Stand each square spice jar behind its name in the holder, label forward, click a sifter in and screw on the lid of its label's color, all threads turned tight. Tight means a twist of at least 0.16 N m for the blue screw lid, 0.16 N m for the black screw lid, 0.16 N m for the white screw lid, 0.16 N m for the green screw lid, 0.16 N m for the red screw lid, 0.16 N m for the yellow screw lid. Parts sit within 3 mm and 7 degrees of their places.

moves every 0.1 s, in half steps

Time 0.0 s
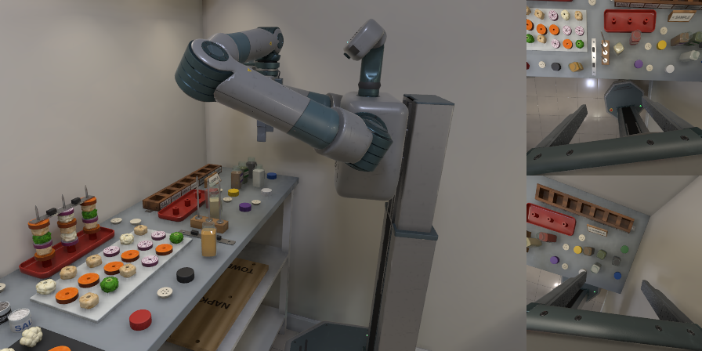C519 R489561648500600500517500598128e483531573 L503562520500600500517500598128e472511444

R503498500 L503498500
B501501503
B504505511
B507511522
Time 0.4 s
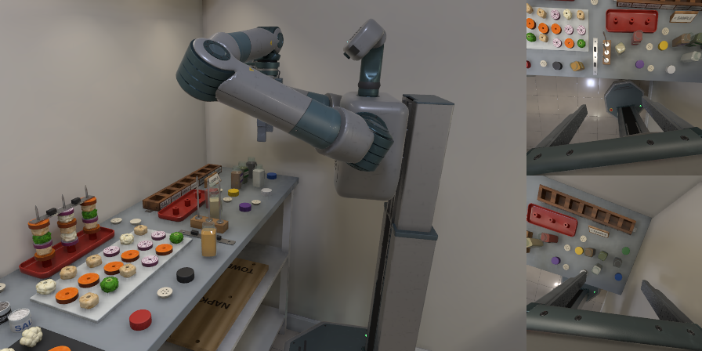C519 R486561645500600500515500599128e482531571 L503562518500600499515501599128e473511442

B510518533
B514523544
B517527553
B519531561
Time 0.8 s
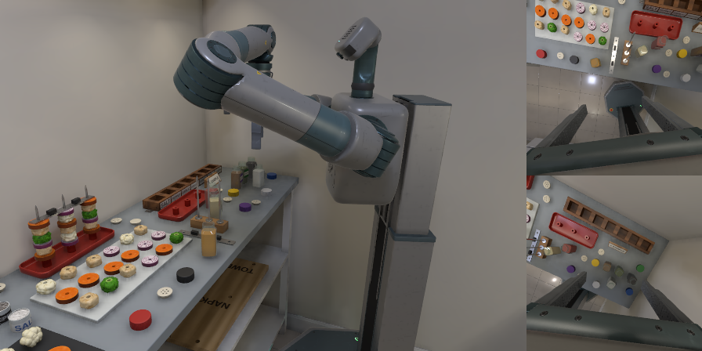C519 R466561624500600500504500600128e471531548 L497562499500600500504500600128e478511419

B520535567
B521538573
B522540577
B523541580
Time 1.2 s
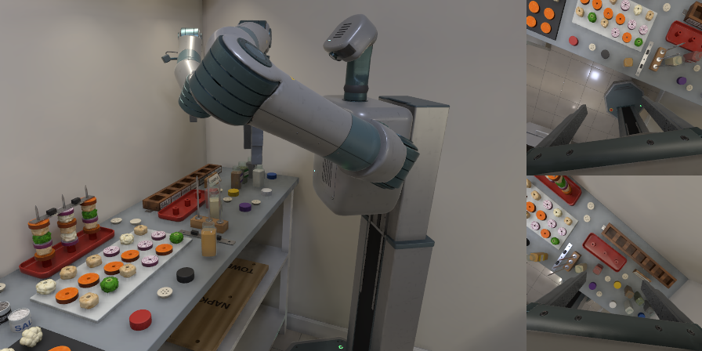C519 R435561574500600500480500598128e458531508 L495562461500600500480500598128e492511383

B523542581
B523541579
B522539576
B521537572
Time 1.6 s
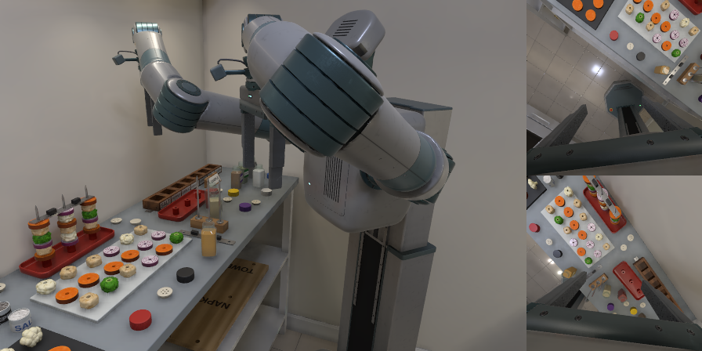C519 R417561519500600500457500590128e455531460 L502562423500600500457500590128e517511347

B519534567
B518530559
B515526551
B513521541
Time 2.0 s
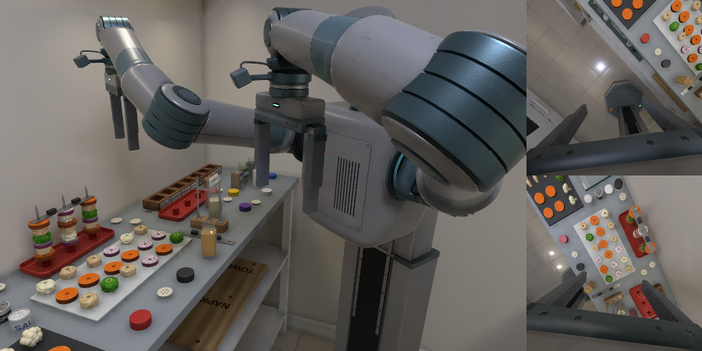C519 R412561478500600501443500582128e460531425 L512562398500600500443500582128e542511324

B510515531
B506510520
B502504509
hold
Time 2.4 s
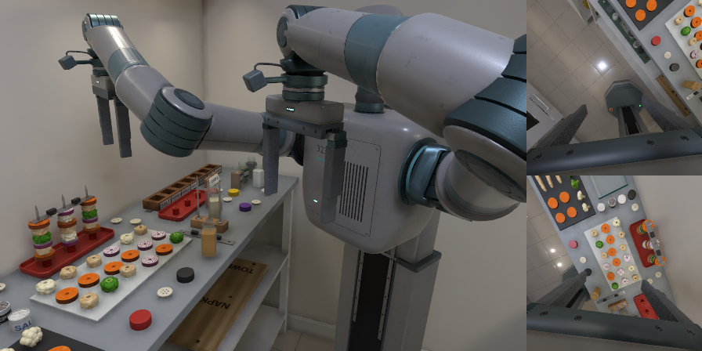C519 R412561466500600501439500579128e464531412 L516562391500600500439500579128e552511318

hold
hold
hold
hold
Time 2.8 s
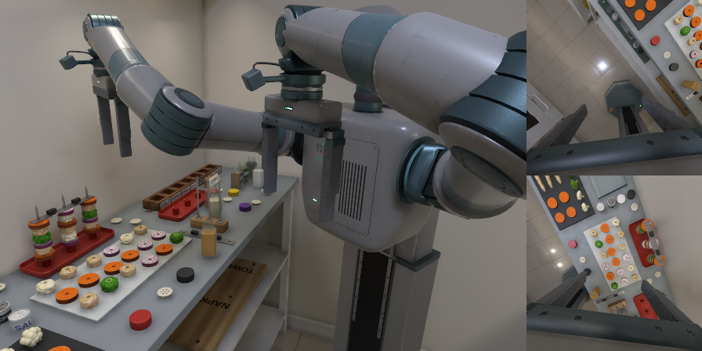C519 R412561467500600500439500579128e464531412 L516562392500600500439500579128e552511318

hold
hold
hold
R504490515500494497500e500476507
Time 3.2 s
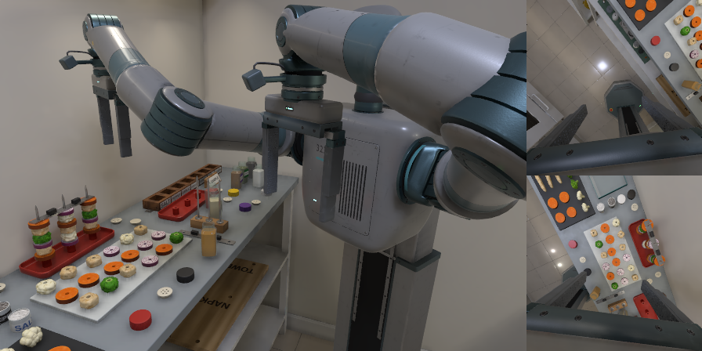C519 R412561467500600500439500579128e464531412 L516562392500600500439500579128e552511318

R507480530501486494500e501452514
R508464554500474487500e495412534
R511452582501460482493e491382554
R518436614500442473500e485352584
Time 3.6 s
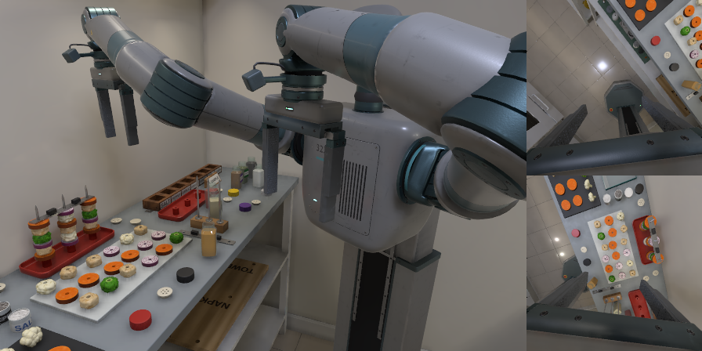C519 R413555475508600501428505569121e463520417 L516562392500600500439500579128e552511318

R529424638498426467493e475354604
R544416659494414462500e471368614
R560416670493408460491e474386615
R575422674490404460500e484398609
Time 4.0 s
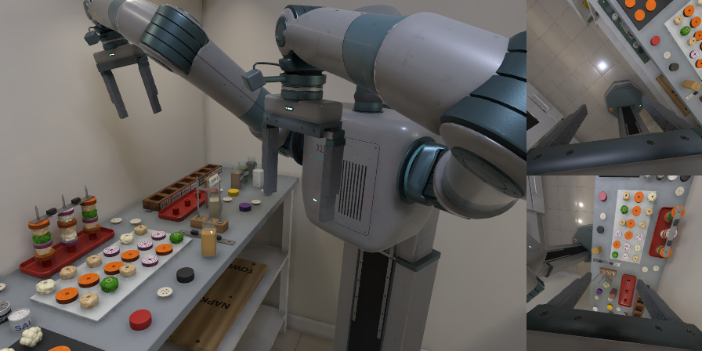C519 R418544497524597505409521536105e459497434 L516562392500600500439500579128e552511318

R588428671489404458490e500406600
R600436670490404457500e516414588
R606446668490404457490e528420577
R608458667492404456500e538428564
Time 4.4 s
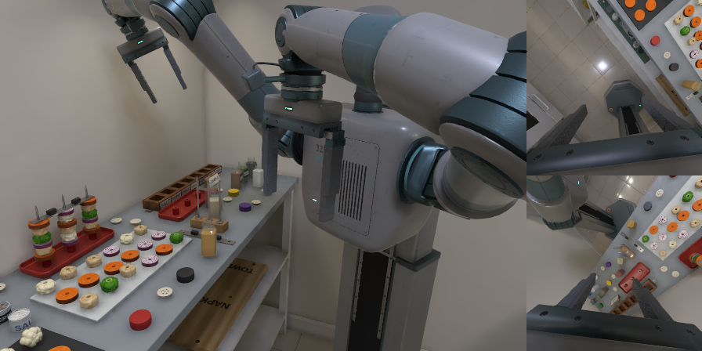C519 R434533527541589518413545479085e461482449 L516562392500600500439500579128e552511317

R607470662492404456491e545434556
R601486662492402456500e550440550
R594502659493402458493e553444548
R583522658493402458500e552446549
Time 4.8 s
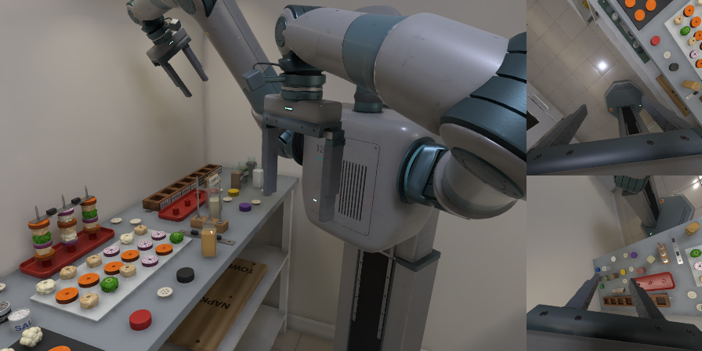C519 R450531553546580538449559438069e469471459 L516562392500600500439500579128e552511317

R572542656494402459495
R557566652493402460500
R543588648492400463500
R528614641491400464500e506472588
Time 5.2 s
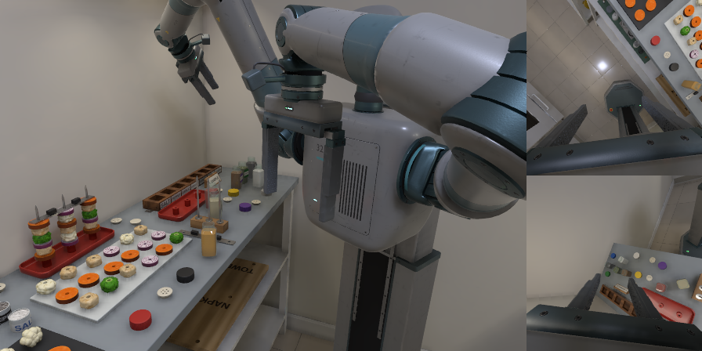C519 R458542578537573558501562421064e475463470 L516562392500600500439500579128e552511317

R515632634491400464500e480484600
R501646622489400466500e445506604
R488650607489402466497e413530598
R472646586489402466500
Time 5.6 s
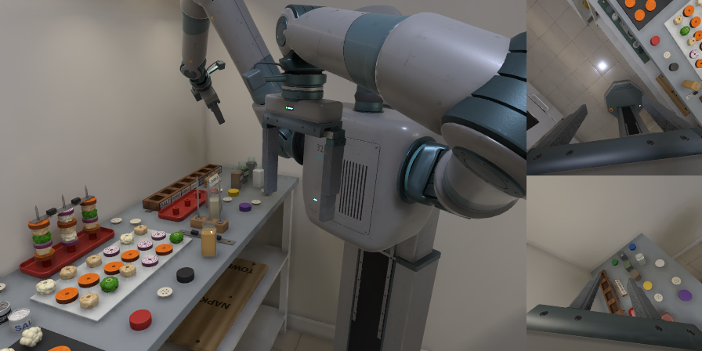C519 R457564598517571569554552434061e469462487 L516562392500600500439500579128e552511317

R461638564486402465500
R451622542486402465500
R446608521485402466500
R443592498486402468500e409580536
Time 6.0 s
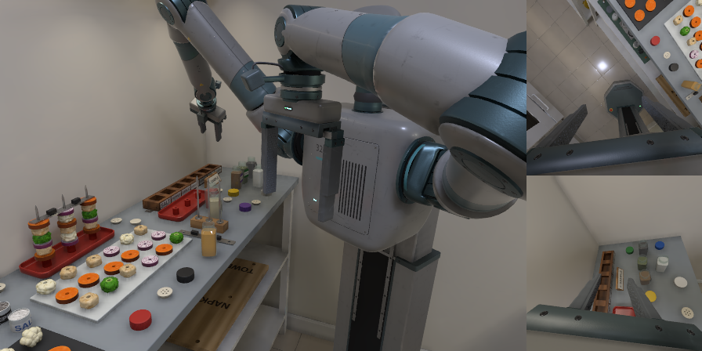C519 R449584605494575566589533470061e450474498 L515562392500600500439500579128e552511317

R443582478484402469500
R446570458484402469500
R453562440482402469500
R462552423479402468500e505496534
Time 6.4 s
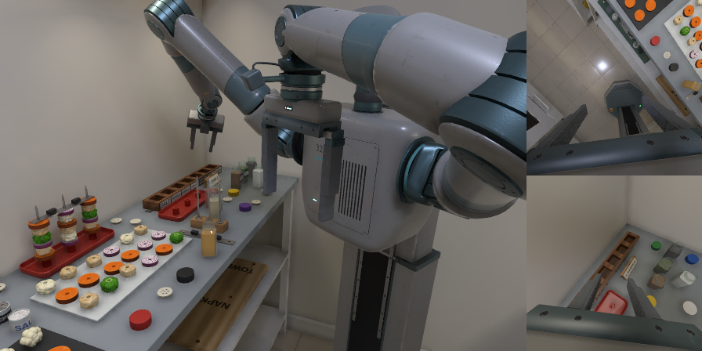C519 R440595598476583550597515520061e441482503 L516562392500600500439500579128e552511317

R477546410478402467500e522478533
R497536400475404464500e531470524
R517528392476404461500
R538516391474406459500
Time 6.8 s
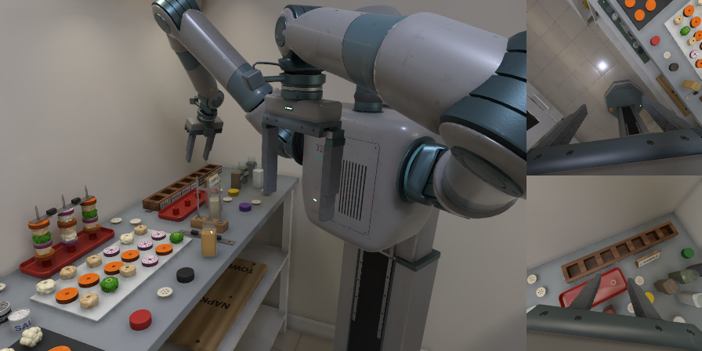C519 R439602582474593525575503566061e445479507 L516562392500600500439500579128e552511317

R561506392474408455500
R586494395473410450500
R604486405474416449500
R585498434480440460500
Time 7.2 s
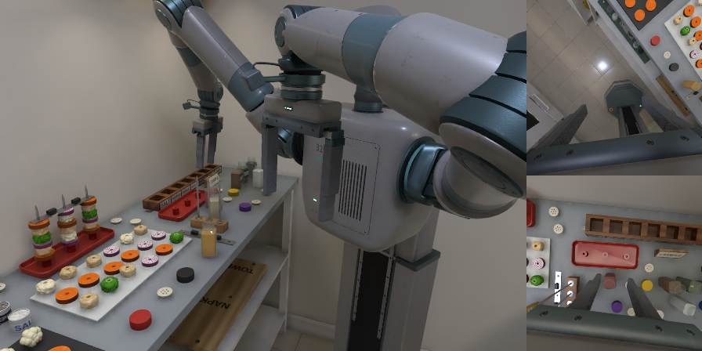C519 R451601566492600503535499594061e447477503 L516562392500600500439500579128e552511317

R555520464489466476500
R525546486
R510560497
R504558499e485518544
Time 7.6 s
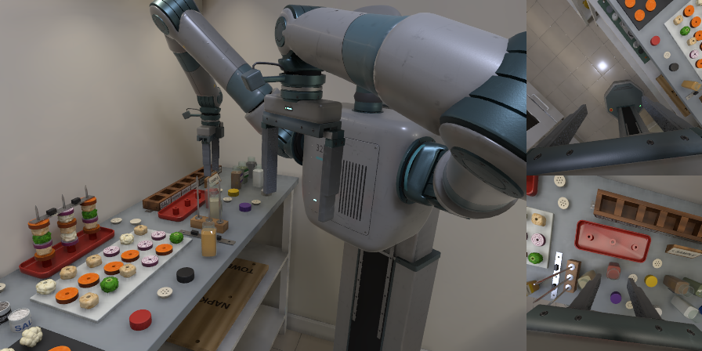C519 R455608563500600500526500597061e444479505 L516562392500600500439500579128e552511317

R504546499e490514537
R504528499e495508524
Re497504510
R503502498500500500500
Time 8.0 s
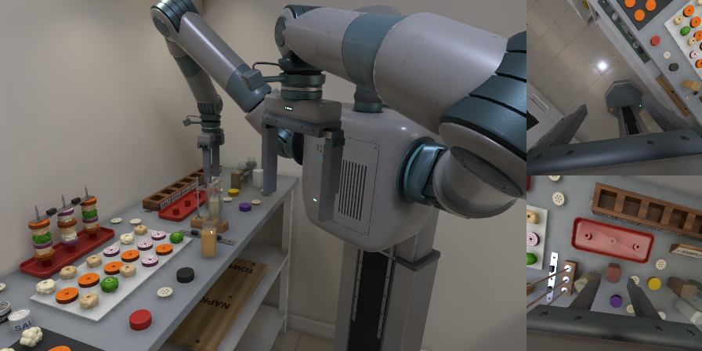C519 R456613563500600500526500597061e443481510 L516562392500600500439500579128e552511317

hold
R503498500
hold
hold
R503498500
hold
R504496499
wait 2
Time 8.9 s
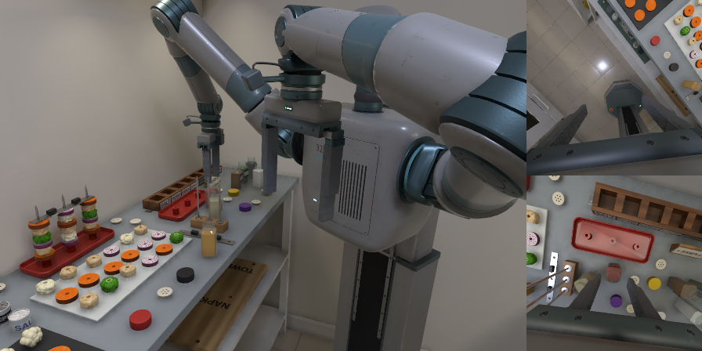C519 R456613563500600500526500597061e443481510 L516562392500600500439500579128e552511317

R503498500
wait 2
R502512499
R500528497
R502548496
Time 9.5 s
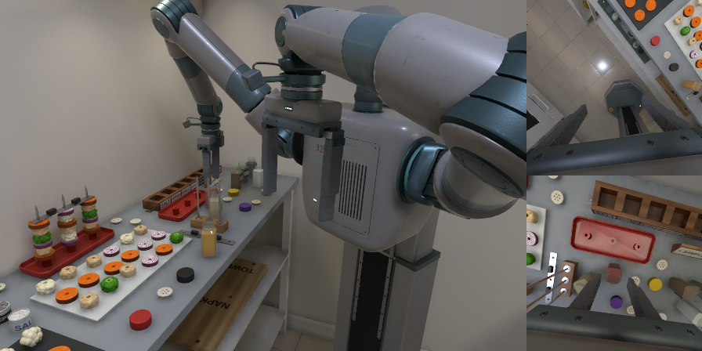C519 R455616563500600500526500597061e442482512 L516562392500600500439500579128e552511317

R500560497
R502560499
R502552499
R504540499e497514542
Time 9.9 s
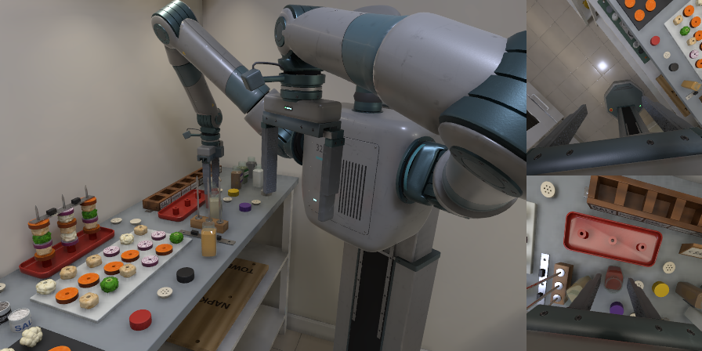C519 R455625563500600500526500597061e440485520 L516562392500600500439500579128e552511317

R503528498
R504516499
hold
hold
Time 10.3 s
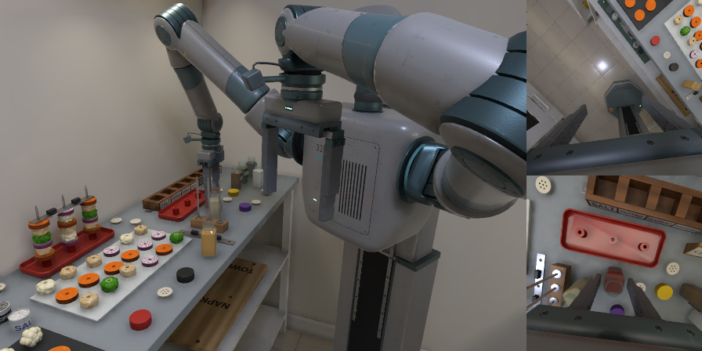C519 R455628563500600500526500597061e440487524 L516562392500600500439500579128e552511317

R502498499500500500477
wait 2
R503498500
hold
R503498500500500500492
hold
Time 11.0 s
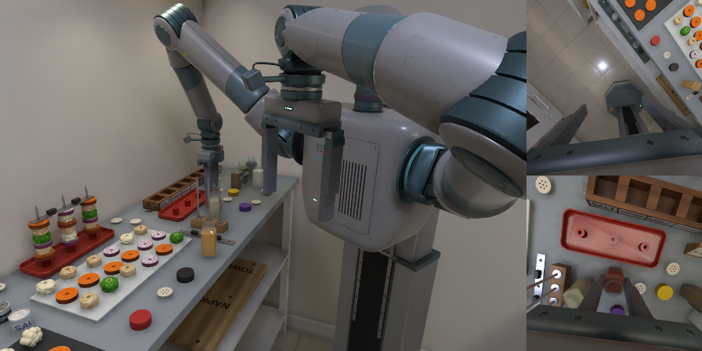C519 R455628563500600500526500597044e440487524 L516562392500600500439500579128e552511317

hold
hold
R503478500
R502452503
R502416513
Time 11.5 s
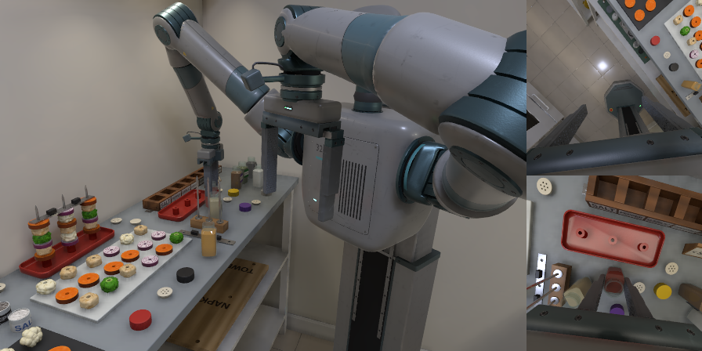C519 R455627563501600500526500597044e441486522 L516562392500600500439500579128e552511317

R503392528
R501392562500504500500
R496408595500506500500
R484444625500510500500
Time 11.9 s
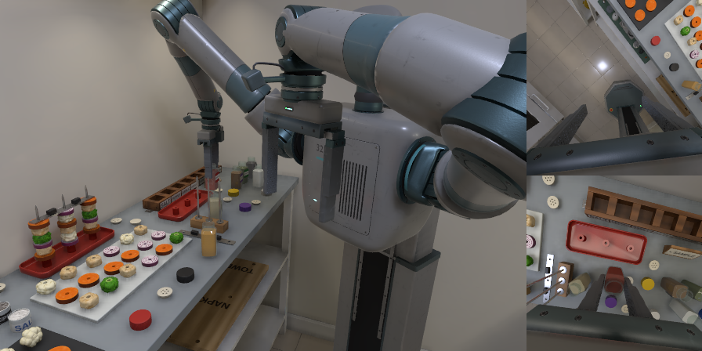C519 R455610571500600500527500596044e442482514 L516562392500600500439500579128e552511317

R470474640500512500500e480540573
R456498645500512500500e475556586
R445510644501510502500e476564591
R437516640e477570590
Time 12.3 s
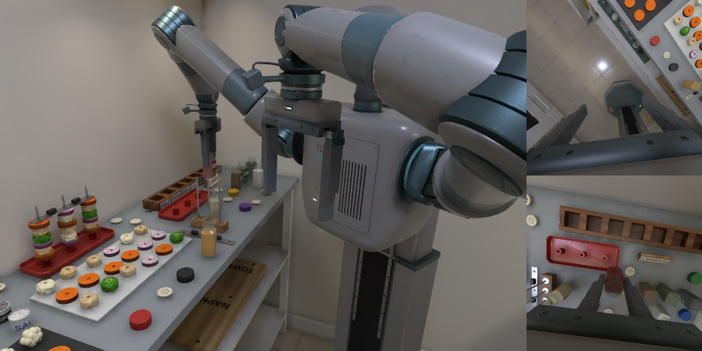C519 R449607590501600499533501595044e438490526 L516562392500600500439500579128e552511317

R431518634e480574590
R428522634e486576591
R430524630e490580593
R437526620e496578588
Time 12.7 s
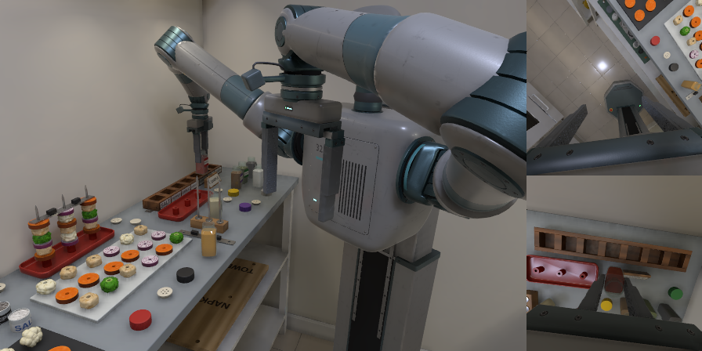C519 R437611614501600499535501594044e436502541 L516562392500600500439500579128e552511317

R448528604e502572579
R463526578e504558562
R477524552e504544545
R487516530e502528526
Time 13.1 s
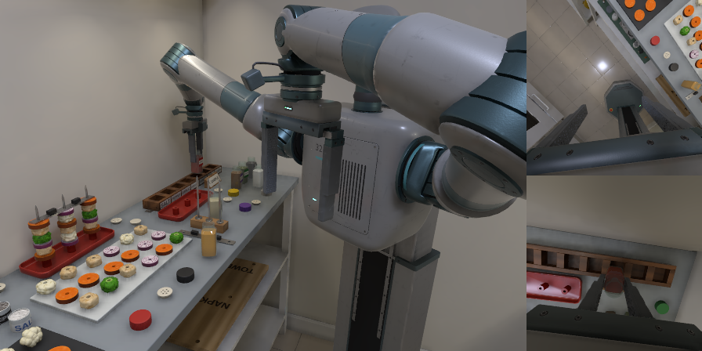C519 R430616629500600499534501594044e436512552 L516562392500600500439500579128e552511317

Re501514512
hold
hold
hold
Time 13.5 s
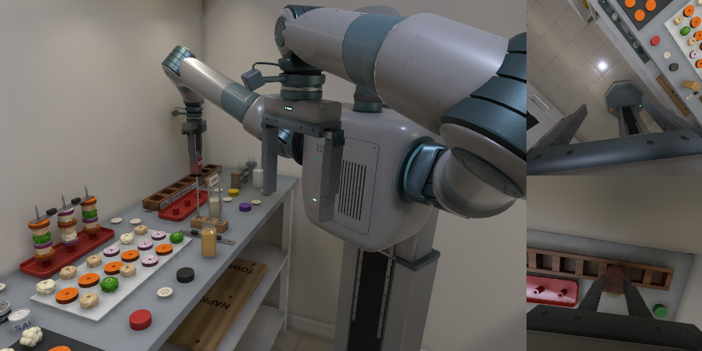C519 R429617630500600500534500594044e436514554 L516562392500600500439500579128e552512317

R502512499
R502526496
R502538496
R503542498
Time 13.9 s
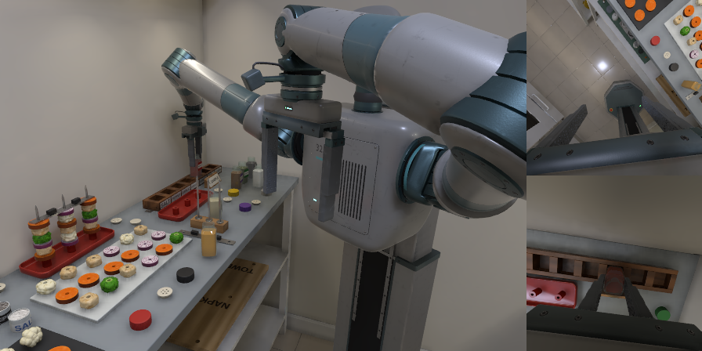C519 R428621630500600500534501594044e436515555 L516562392500600500439500579128e552511317

R503536500
R503526500
R503514500
hold
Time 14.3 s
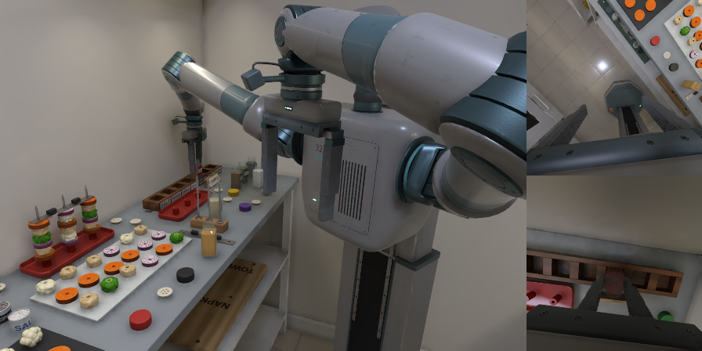C519 R428626630500600500534500594044e435518556 L516562392500600500439500579128e552511317

hold
hold
hold
R503500500500502500510
R503500500500502500509
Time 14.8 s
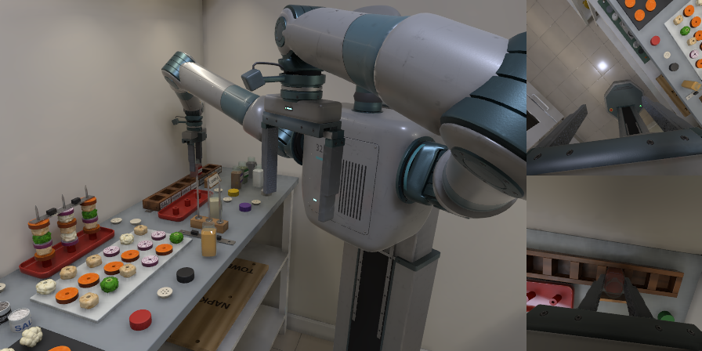C519 R428626630500600500535500594049e435518556 L516562392500600500439500579128e552511317

hold
R502498499500500500500
R503494498
R504474499
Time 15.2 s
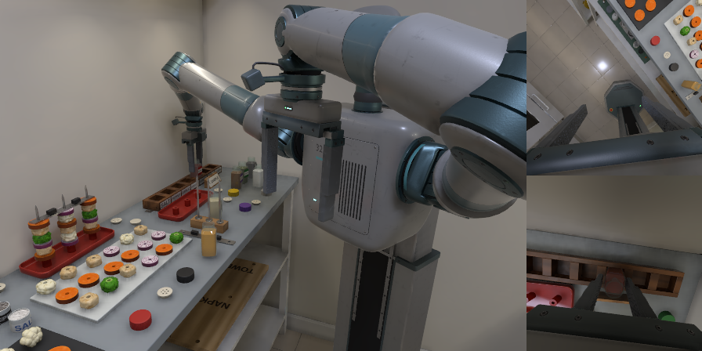C519 R428626630500600500535500594053e435518556 L516562392500600500439500579128e552511317

R504450499e504476489
R509418496500504500500e504460479
R520398490500512500500e504450469
R546404481500532500500e501452462
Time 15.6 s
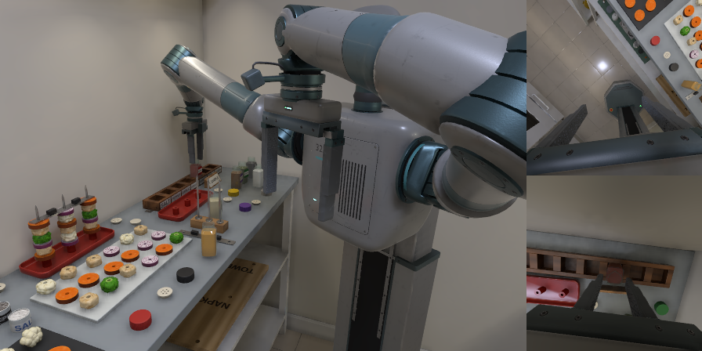C519 R430614629500600500538500592053e436513553 L516562392500600500439500579128e552511317

R571424474500554500503e500460463
R588454477500574500500e497478472
R594476482500586500504e494494485
R592492493499594498500e493510498
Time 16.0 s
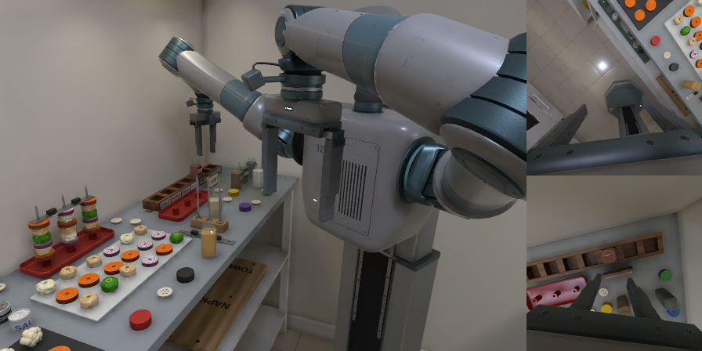C519 R443607626500600500571500571059e436508548 L516562392500600500439500579128e552511317

R590500500499598498500
R589502508499598498500
R587502512500598500500
R586502515500598500500
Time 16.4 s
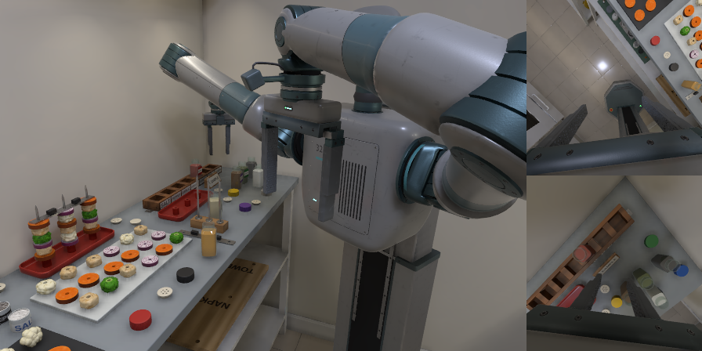C519 R456607627500600500597500524059e435511550 L516562392500600500439500579128e552511317

R588504517500598500503e505532536
R590506520500594500500e509532538
R589510518500588500500e511532542
R582514516500576500500
